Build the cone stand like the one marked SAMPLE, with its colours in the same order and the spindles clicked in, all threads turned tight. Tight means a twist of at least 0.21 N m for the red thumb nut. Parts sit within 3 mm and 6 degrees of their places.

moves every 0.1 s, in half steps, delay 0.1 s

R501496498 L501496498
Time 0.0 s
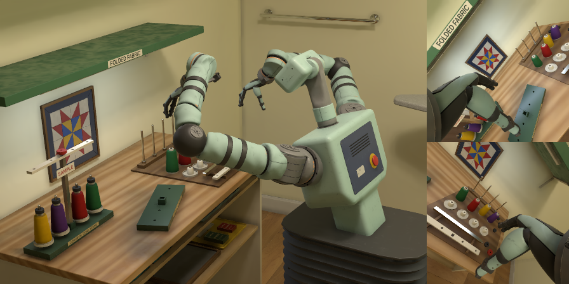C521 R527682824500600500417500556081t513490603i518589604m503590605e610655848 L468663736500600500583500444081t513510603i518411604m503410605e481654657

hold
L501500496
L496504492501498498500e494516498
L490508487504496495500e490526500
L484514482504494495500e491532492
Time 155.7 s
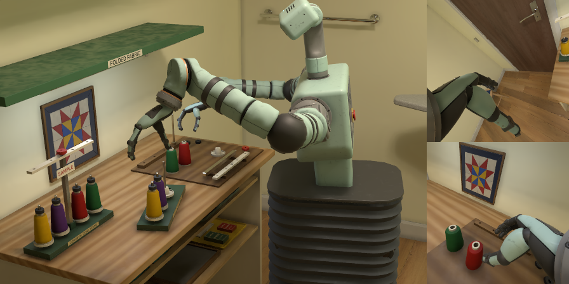C521 R465708838481586453407500537047t513510605i518569605m504569605e569676854 L459645614500600500582500557081t513510603i518411604m503410605e541629596

hold
hold
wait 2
R500496497
hold
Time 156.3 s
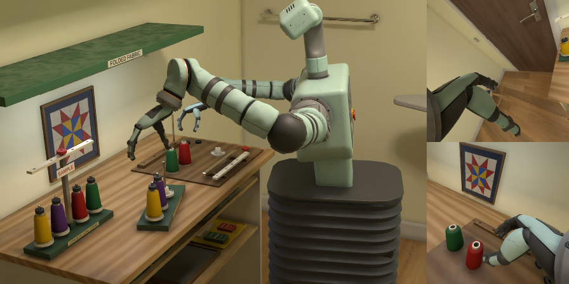C521 R465708838481586453407500537047t513510605i518569605m504569605e569676854 L459645614500600500582500557081t513510603i518411604m503410605e541629596

R501498498
hold
hold
R497522488
R491546472
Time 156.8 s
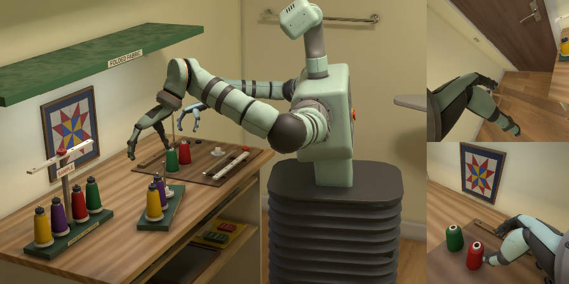C521 R465708837481586453407500537047t513510605i518569605m504569605e569676854 L459645614500600500582500557081t513510603i518411604m503410605e541629596

R488558467
R488558467t500503500i500497500m500497500
R490544474t500506500i500495500m500495500
R495526483i500495500m500495500
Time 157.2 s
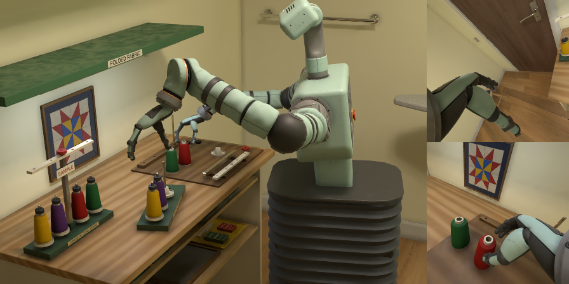C521 R462720831481586453407500537046t513510605i518568605m504569605e566684849 L459645614500600500582500557081t513510603i518411604m503410605e541629596

R501510493t500505500i500495500m500495500
R503502497t500504500i500495500m500495500
Rt500499500i500495500m500495500
Rt500503500i500499500m500499500
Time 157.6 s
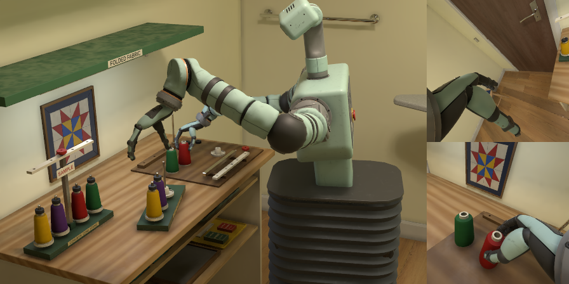C521 R461724828481586453407500537035t513515605i518563605m504563605e565687848 L459644614500600500582500557081t513510603i518411604m503410605e541629596

Rt500509498i500497499m500499499
Rt500516497i500494499m500498499
Ri500493499m500497499
Ri500491498m500494498
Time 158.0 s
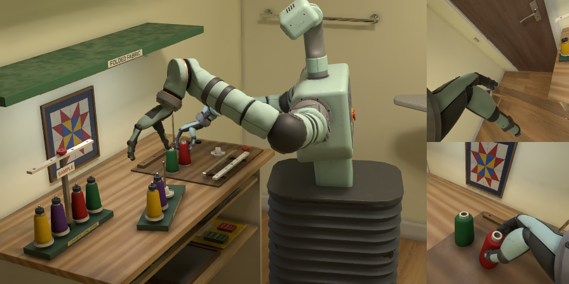C521 R461724828481586453407500537033t513517604i518562605m504563605e565687848 L459645614500600500582500557081t513510603i518411604m503410605e541629596

R502498501t501513497i499490498
R503498503m500494499
Ri499491498
hold
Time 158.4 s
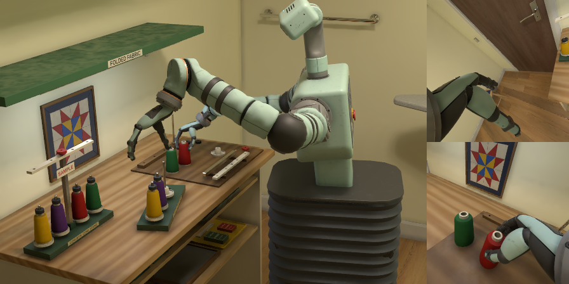C521 R461724829481586453407500537032t513517604i518561605m503562605e565687848 L459645614500600500582500557081t513510603i518411604m503410605e541629596

hold
R501464496500498500500
R499428489500494500500
R497408472500488500500
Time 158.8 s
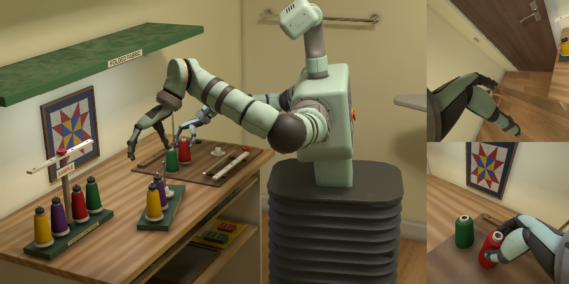C521 R461719828482587453407500536032t513517604i518561605m503562605e565685849 L459645614500600500582500557081t513510603i518411604m503410605e541629596

R495402458500480500500
R494400449500476500500
R492404443500476500500
R491416431500478500500e452474492
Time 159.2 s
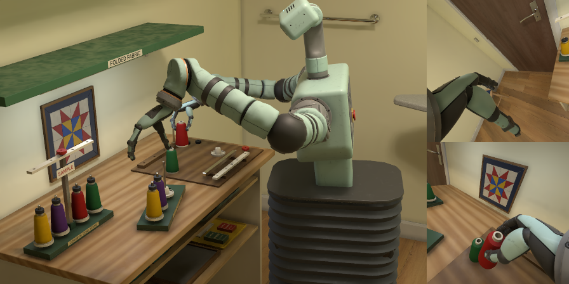C521 R460698818489587452402500522032t513517604i518561605m503562605e560676852 L459644614500600500582500557081t513510603i518411604m503410605e541629596

R490428420497480500500
R490448407497484500500
R489468399500488500500
R487482395500490500500
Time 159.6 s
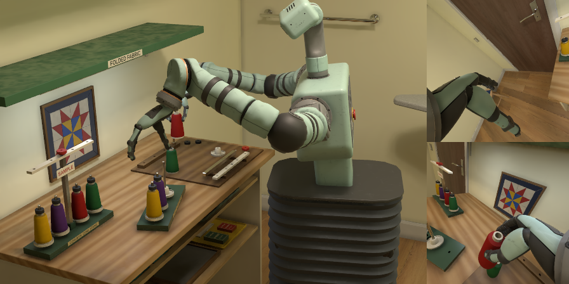C521 R458685800496587450400500508032t513517604i518561605m503562605e549671850 L459645614500600500582500557081t513510603i518411604m503410605e541628596

R488490393499492502500
R488494393499492502500
R488496393499492502500e439516448
R488498393499492502500e438516443
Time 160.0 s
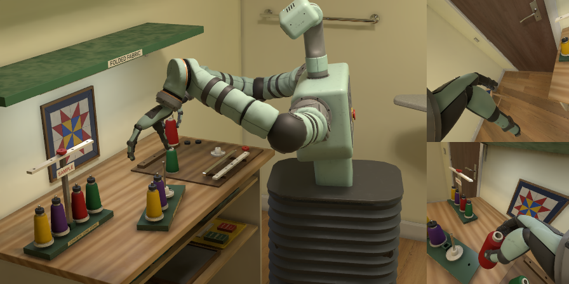C521 R455684776499587450400500502032t513517604i518561605m503562605e536671842 L459645614500600500582500557081t513510603i518411604m503410605e541628596

R489498396498492499500e442510441
R491496403498494499500
R492496411499496502500
R494496437499496502500
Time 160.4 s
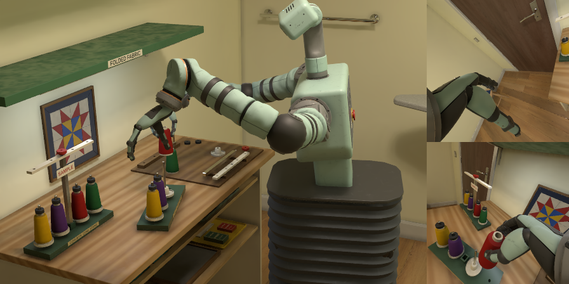C521 R452684753502587450400500497032t513517604i518561605m503562605e523673829 L459645613500600500582500557081t513510603i518411604m503410605e541629596

R499496460
R501496483
Rt500514497
hold
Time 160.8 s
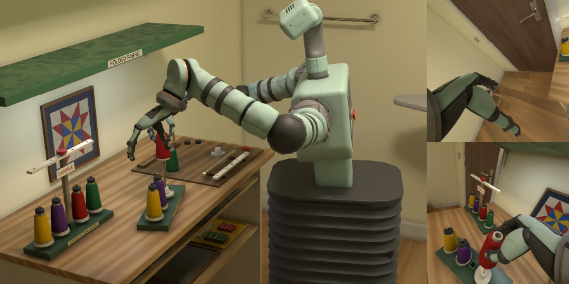C521 R451684745502586450400500495032t513517604i518561605m503562605e518673822 L459645613500600500582500557081t513510603i518411604m503410605e541629596

hold
hold
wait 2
R503504500506500502500
R503512497509500502500
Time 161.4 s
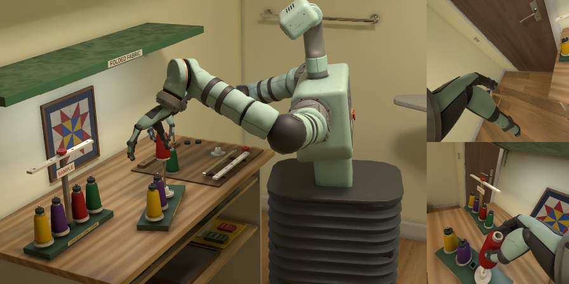C521 R451684745502586450400500495032t513517604i518561605m503562605e518673822 L459645613500600500582500557081t513510603i518411604m503410605e541629596

R501516498507500501500
R502516501
R503508503
hold
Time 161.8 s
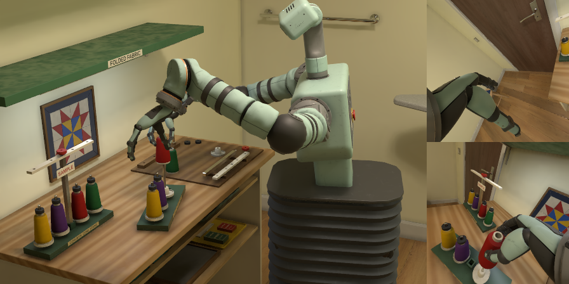C521 R451688745502589454400499495032t513517604i518561605m503562605e518674821 L459645613500600500582500557081t513510603i518411604m503410605e541629596

hold
hold
hold
R503524503
R503554503
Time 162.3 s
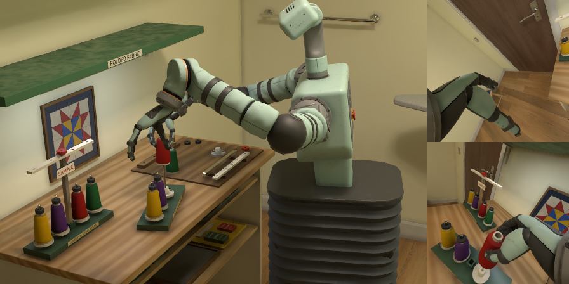C521 R451689745502589454400499495032t513517604i518561605m503562605e518674821 L459645613500600500582500557081t513510603i518411604m503410605e541629596

R502574501
R502584501
R504580501
R504566501
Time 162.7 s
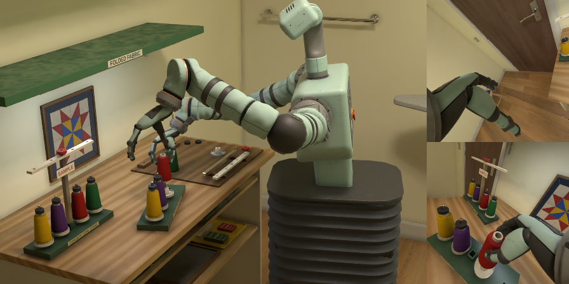C521 R451706745502589454400499495032t513517604i518561605m503562605e523683820 L459645613500600500582500557081t513510603i518411604m503410605e541629596

R502546501
R502526501t500510498i500494499m501496499
R503512503t500504500i500498500m500499500
Rt500499500i500501500m500501500
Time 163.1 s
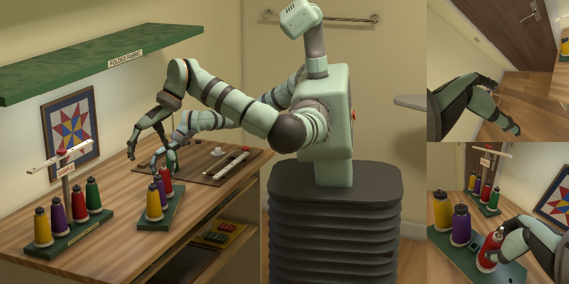C521 R451716745502589454400499495033t513516604i518561605m504562605e526689819 L459645613500600500582500557081t513510603i518411604m503410605e541629596

Rt500499500i500501500m500501500
Rt500499500i500502500m500502500
Rt500498500i500502500m500503500
Rt500495500i500506500m500506500
hold
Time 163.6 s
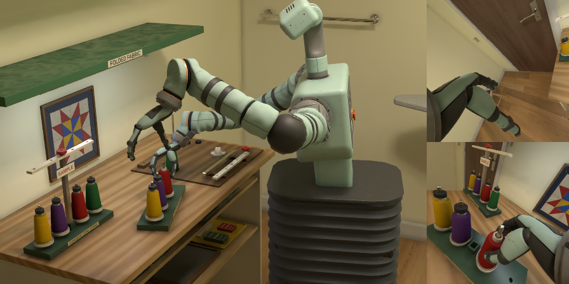C521 R451716745502589454400499495039t513514604i518564605m503565606e526689819 L459645613500600500582500557081t513510603i518411604m503410605e541629596

R502480510t500502500i500498500m500497500
R501452524t500504500
R503430544t501516498i500491499m500495499
R508424563t500502500i500499500m500499500
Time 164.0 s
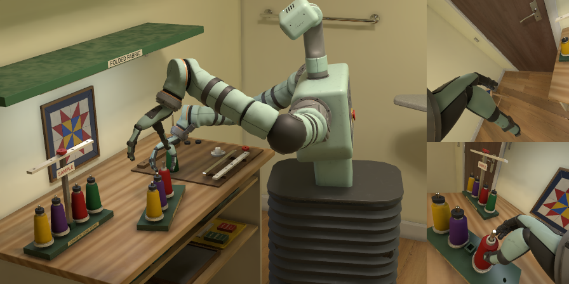C521 R451710748502589454400499495037t513514605i518564605m503564606e526687821 L459645613500600500582500557081t513510603i518411604m503410605e541629596

R520438580506502499500
R530468593508506499500
R535488603510508498500
R539496605512508497500
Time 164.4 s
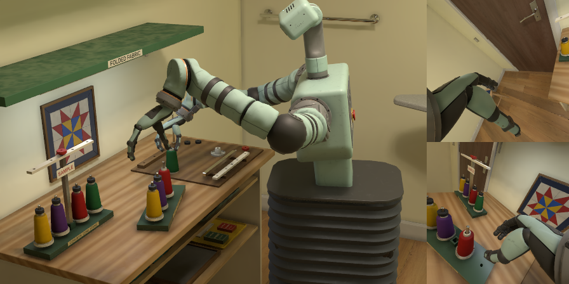C521 R455700767500591458400499498035t513516604i518563605m503564606e530678833 L459645613500600500582500557081t513510603i518411604m503410605e541629596

R540498604512506497500
R540498604510506498500e565478550
R539498605510508498500e566478545
R539500605511508499500
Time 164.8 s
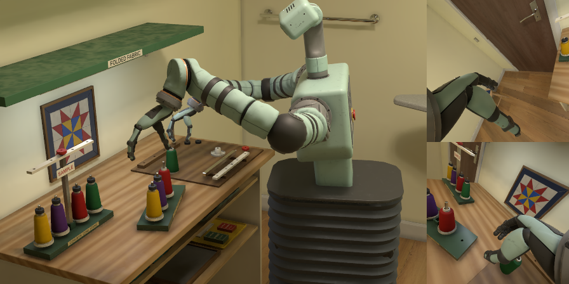C521 R463699790499594465400501504036t513515604i518563605m503564606e544673846 L459645614500600500582500557081t513510603i518411604m503410605e541629596

R534502604512508497500
R527502607512508497500
R520508606511506499500
R512514607511506499500
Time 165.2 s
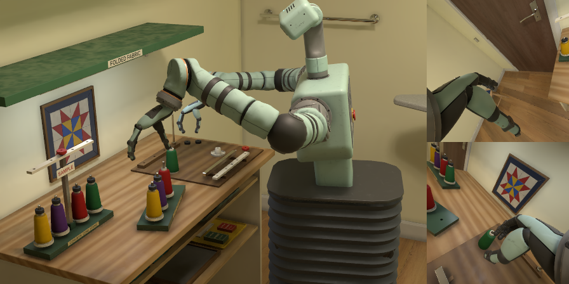C521 R469700813499596474400501510036t513515604i518563605m503564606e559666855 L459644614500600500582500557081t513510603i518411604m503410605e541629596

R503520608512508497500
R496524604512508497500
R487528602513508500500
R483530601513508500500
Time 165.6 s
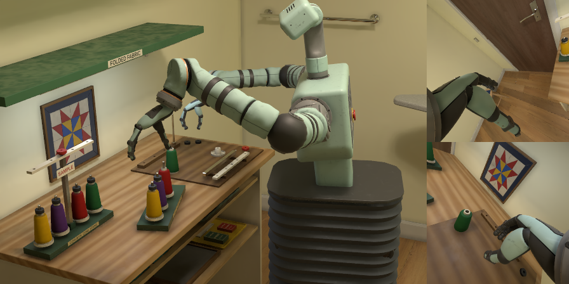C521 R469706837499598482401502515036t513515604i518563605m503564606e565663857 L459644614500600500582500557081t513510603i518411604m503410605e541629596

R483530601511508499500
R483530601511508499500
R481532600514508498500
R481530600514508498500
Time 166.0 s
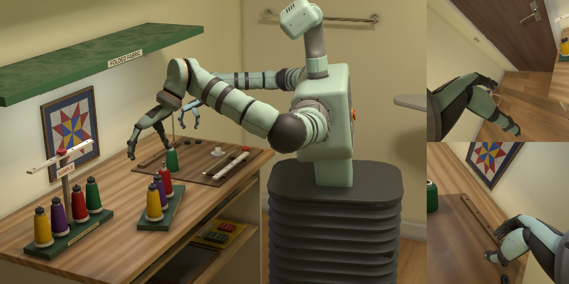C521 R465713860499599490402501521036t513515604i518563605m503564606e563666856 L459644614500600500582500557081t513510603i518411604m503410605e541629596

R481530597513508500500
R483532594513508500500
R488536572511506499500
R493540538
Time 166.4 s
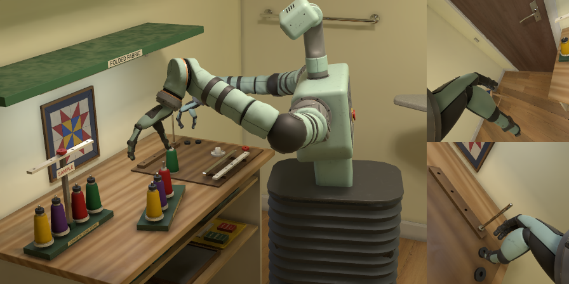C521 R461720882500600498403500526036t513515604i518563605m503564606e553670852 L459644614500600500582500557081t513510603i518411604m503410605e541629596

R497530510
R500512500
hold
hold
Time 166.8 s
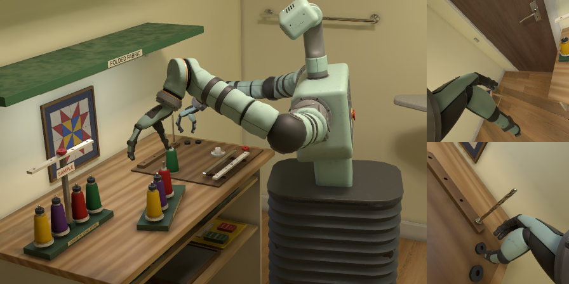C521 R460726885500600500404500527036t513515604i518563605m503564606e549672849 L459644614500600500582500557081t513510603i518411604m503410605e541629596

hold
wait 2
R501496498
R500496497
hold
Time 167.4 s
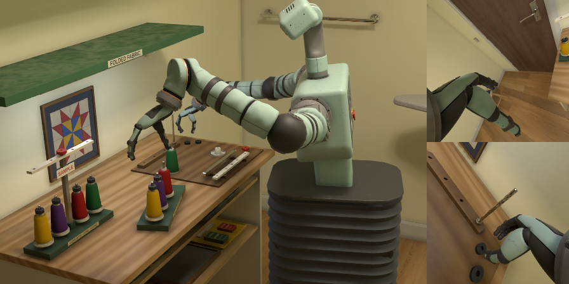C521 R460726885500600500404500527036t513515604i518563605m503564606e549672849 L459644614500600500582500557081t513510603i518411604m503410605e541629596

hold
R503496500
hold
R503502500
R503528500
R503554500t500502500i500497500m500496500
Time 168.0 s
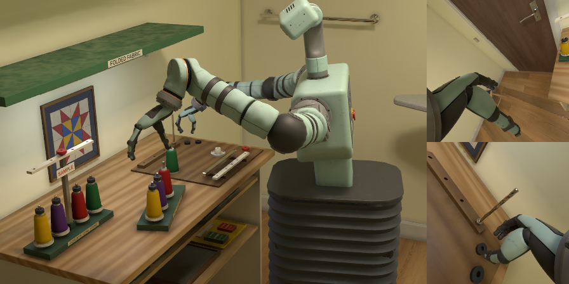C521 R460727885500600500404500527036t513515604i518563605m503564606e548673849 L459644614500600500582500557081t513510603i518411604m503410605e541629596

R503554500t500505500i500495500m500494500
R502540501i500495500m500494500
R501520498t500504500i500495500m500494500
Rt500504500i500495500m500494500
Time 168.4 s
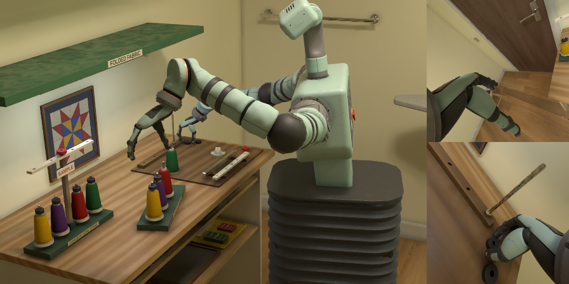C521 R460738885500600500404500527027t513519605i518558605m503558605e545677845 L459645614500600500582500557081t513510603i518411604m503410605e541629596

Rt500504500i500495500m500494500
Rt500505500i500495500m500494500
Rt500501500i500494500m500499500
Rt500504499i500498499m500498499
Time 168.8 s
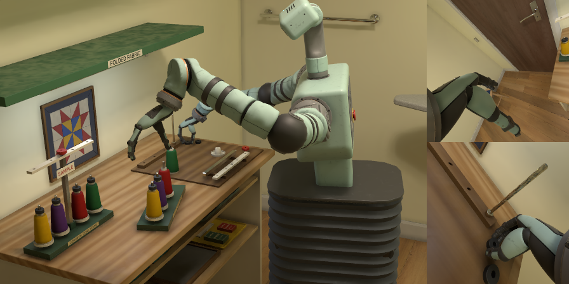C521 R460738885500600500404500527020t512521605i518554606m503553606e544677845 L459645614500600500582500557081t513510603i518411604m503410605e541629596

R503496500t501509498i500497499m500497499
R505470491t501514496i499494497m500496498
R507442475500498500500t501512497
R514438444500494500500t501510498i500495498
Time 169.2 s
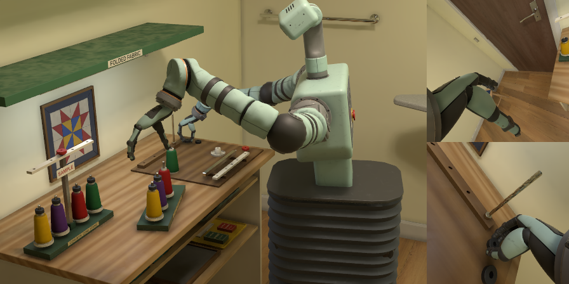C521 R460734883500600500404500527018t513522604i518553605m503553606e546677846 L459645614500600500582500557081t513510603i518411604m503410605e541629596

R519446415500490500500i500494498m501495498
R519450403499488502500t501512497i500493498
R519450400497488500500
R518450401498488499500
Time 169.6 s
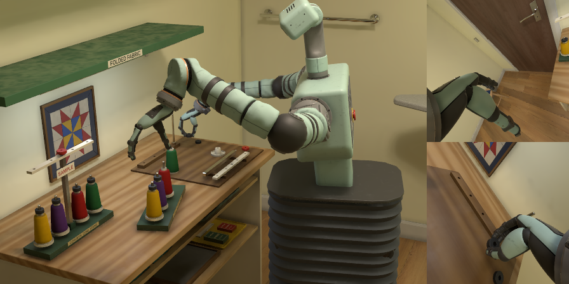C521 R464723865499600501402499520018t513522605i518553605m504553605e559672853 L459644614500600500582500557081t513510603i518411604m503410605e541629596

R519450403498488499500
R519450403498488499500
R519450403497488500500
R519450403497488500500
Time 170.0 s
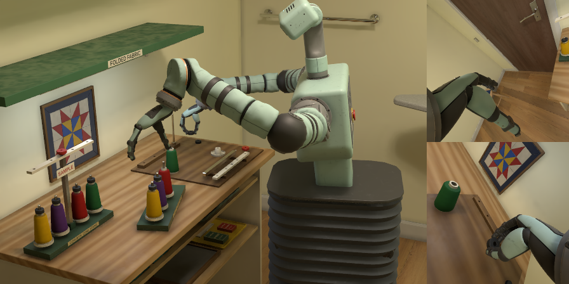C521 R467713844500600501401500511018t513522605i518553605m504553605e563667856 L459645614500600500582500557081t513510603i518411604m503410605e541629596

R518452401498488499500
R513454398498488499500
R509458397498488499500
R501466396500488500500
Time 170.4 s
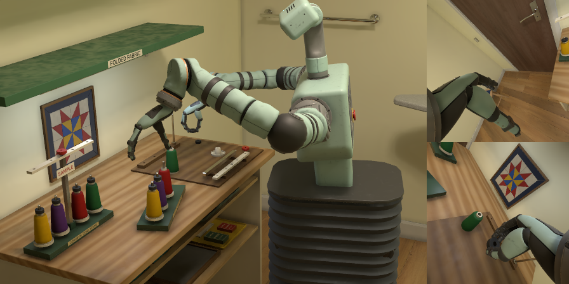C521 R470703822500600500400500503018t513522605i518553605m504553605e561664856 L459644614500600500582500557081t513510603i518411604m503410605e541629596

R493472394500488500500
R484480395497488500500
R477488397497488500500
R473492396500488500500
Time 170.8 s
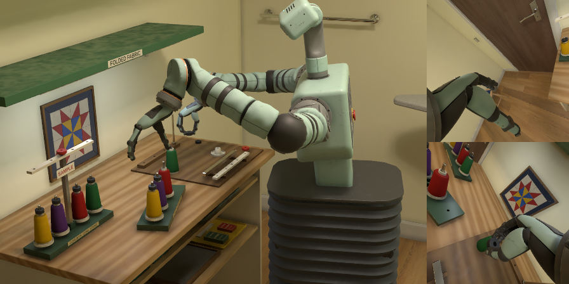C521 R468699799500600500400500494018t513522605i518553605m504553605e548666851 L459645614500600500582500557081t513510603i518411604m503410605e541629596

R470494397500488500500
R469496398499488502500
R469498398499488502500
R471496399499490502500
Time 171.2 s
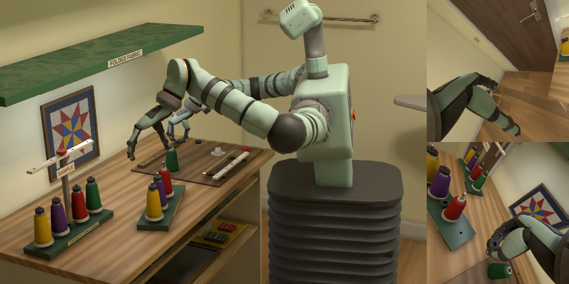C521 R461698776500600500401500485018t513522605i518553605m504553605e531670839 L459645613500600500582500557081t513510603i518411604m503410605e541629596

R471496399499490502500e440512421
R471498402499490502500
R473498412500490500500
R481496434499492502500
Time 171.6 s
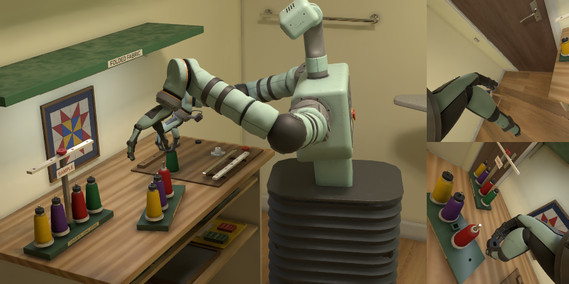C521 R454698754500600501403500477018t513522605i518553605m504553605e518671822 L459645613500600500582500557081t513510603i518411604m503410605e541628596

R490496458499494502500
R493496477t500511497i499495498
R497498485t500509498i499496499m500496499
R501498493
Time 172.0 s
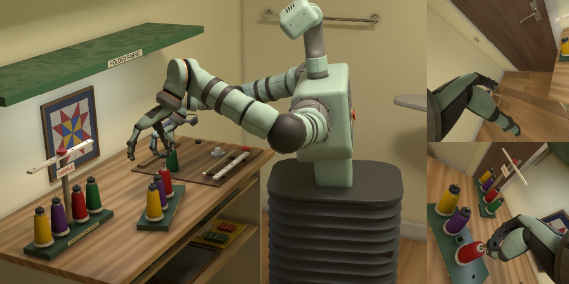C521 R451698745500600501403500474018t513522605i518553605m504553605e513671813 L459645613500600500582500557081t513510603i518411604m503410605e541628596

R501496498499498502500
R502496501i500495499m500495498
hold
hold
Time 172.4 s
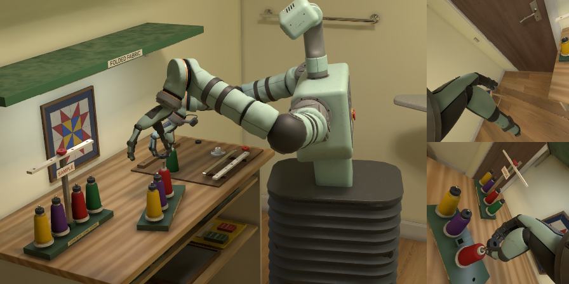C521 R450698744499600500404499473019t513522605i518553605m503553606e512671812 L459645613500600500582500557081t513510603i518411604m503410605e541628596

hold
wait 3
R505498504
hold
hold
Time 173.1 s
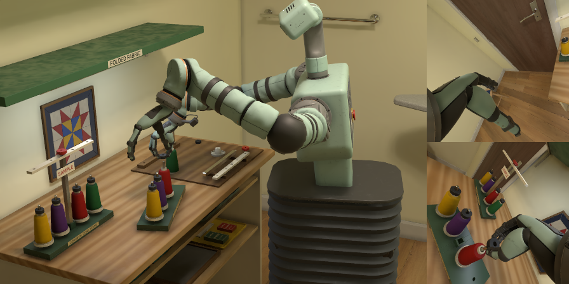C521 R451698744499600500404499473018t513522605i518553605m503553606e512671812 L459645613500600500582500557081t513510603i518411604m503410605e541628596

hold
R503506503
R506514502
R505514504
R500508503
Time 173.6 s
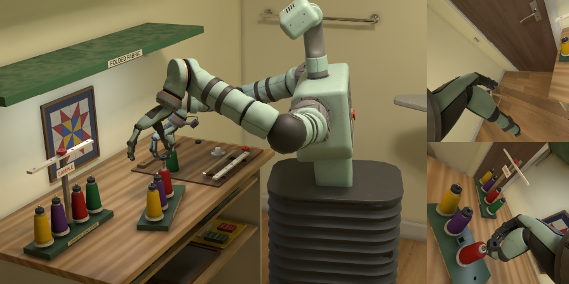C521 R451700745499600500404499473018t513522605i518553605m503553606e513672813 L459645613500600500582500557081t513510603i518411604m503410605e541628596

R499504502
R500502503
R503504503
R504504501
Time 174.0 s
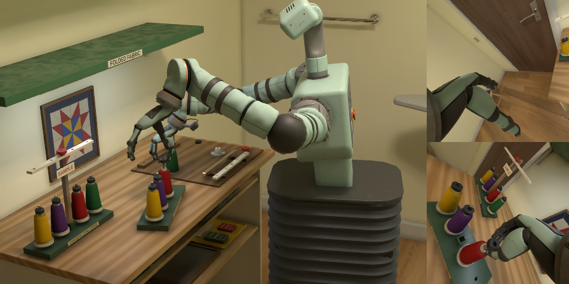C521 R451702745499600500404499473018t513522605i518553605m503553606e513673813 L459645613500600500582500557081t513510603i518411604m503410605e541628596

hold
hold
hold
R503514503
